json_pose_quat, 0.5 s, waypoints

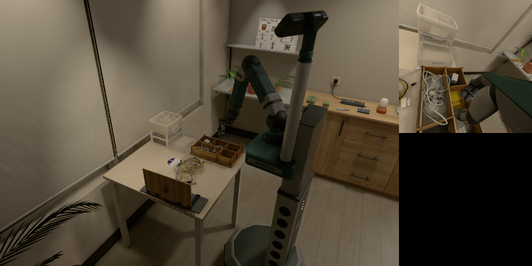R 490 -176 179, -1 22 -98, 75 -64 -15, 26, tips 15 27 124, 23 69 125, 6 68 125. Base. Camera -329 1239 1151, 50 -70 -51, -82 -58 0
{"arm": {"position": [0.490, -0.176, 0.179], "rotation": [0.102, -0.906, -0.409, -0.043], "gripper": 0.026, "thumb": [0.015, 0.027, 0.124], "index": [0.023, 0.069, 0.125], "middle": [0.006, 0.068, 0.125]}, "base": [0.000, 0.000, 0.000]}

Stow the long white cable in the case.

{"arm": {"position": [0.466, -0.153, 0.136], "rotation": [0.048, -0.919, -0.354, -0.166], "gripper": 0.023, "thumb": [0.015, 0.028, 0.123], "index": [0.024, 0.068, 0.126], "middle": [0.006, 0.067, 0.124]}}
